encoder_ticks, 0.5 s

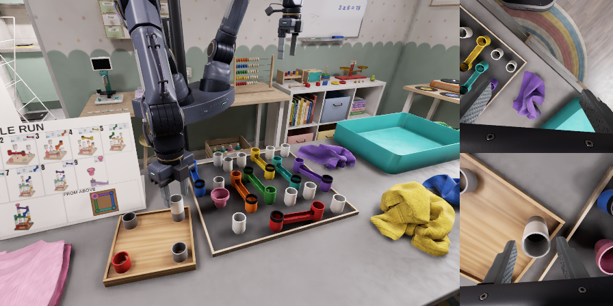R joints 32 43 -13 86 -10 40 -29, 401 -512 876, 0 0 -100, 8 100 0, 48. L joints -27 25 -4 85 -17 80 28, 431 99 1178, 0 0 -100, 0 100 0, 110. Torso joints 590. Base. Camera 794 -842 1298, -48 72 -50, 83 56 1
2410,2539,1896,3022,1929,2502,1721,48,1739,2331,2005,3018,1859,2953,2369,110,590,0,0,2048

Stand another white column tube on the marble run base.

2324,2601,1907,2877,1926,2611,1781,51,1739,2332,2005,3017,1859,2953,2369,110,590,0,0,2048
